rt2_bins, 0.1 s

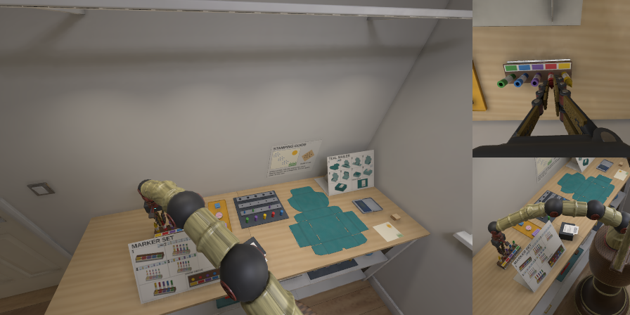R 743 364 125, 0 1 -100, 8 100 1, 10. Base. Camera 63 167 1015, 75 -28 -60, -35 -94 1

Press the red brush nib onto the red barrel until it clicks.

0 128 128 127 128 128 128 211 128 128 128
